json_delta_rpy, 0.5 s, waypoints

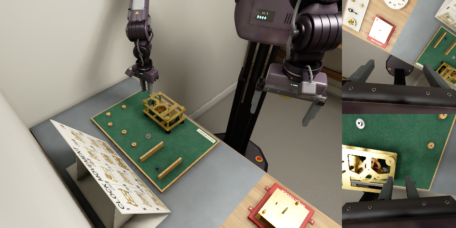R 290 -451 138, 0 -1 -100, -19 -98 1, 26. L 538 63 408, 0 0 -100, 0 -100 0, 110. Base. Camera 999 -27 811, -64 -28 -71, -38 92 -2

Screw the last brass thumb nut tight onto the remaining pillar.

{"right": {"position": {"x": -53.4, "y": -18.3, "z": -7.6}, "rotation": {"roll": -0.2, "pitch": 0.4, "yaw": 42.3}}, "left": {"position": {"x": 1.3, "y": -1.1, "z": -1.4}}, "base": {"forward": -0.5, "left": 0.3, "turn_left": 0.0}}
